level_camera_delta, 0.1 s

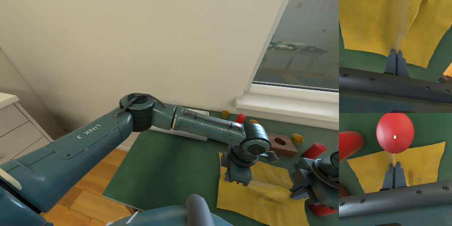R 404 449 143, 0 100 0, -29 0 -96, 2. L 210 449 197, 1 100 0, -28 0 -96, 2. Base. Camera 482, 0 62 78, 100 0 0

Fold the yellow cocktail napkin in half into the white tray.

R499475500500500500503 L499475500500500501503 B500500500
